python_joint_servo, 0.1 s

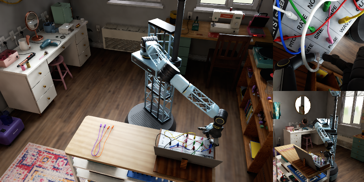R joints -62 83 52 64 117 -64 48, 118 821 60, 1 -7 -100, -38 -92 6, 21, tips 0 -23 157, 30 123 158, 0 21 160, -30 124 158. Torso joints 619. Base. Camera 1189 1318 1410, -46 -62 -63, -80 60 0
arm.servo_j([-1.087, 1.451, 0.899, 1.113, 2.047, -1.113, 0.841])
arm.gripper.move(0.021)
arm.move_thumb(0.000, -0.023, 0.157)
arm.move_index(0.030, 0.123, 0.158)
arm.move_middle(0.000, 0.021, 0.160)
arm.move_ring(-0.030, 0.124, 0.158)
torso.move(0.619)
base.move(0.000, 0.000, 0.000)

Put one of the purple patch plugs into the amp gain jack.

arm.servo_j([-1.088, 1.442, 0.905, 1.112, 2.052, -1.123, 0.840])
arm.gripper.move(0.024)
arm.move_thumb(0.000, -0.024, 0.157)
arm.move_index(0.030, 0.125, 0.156)
arm.move_middle(0.000, 0.023, 0.160)
arm.move_ring(-0.030, 0.124, 0.157)
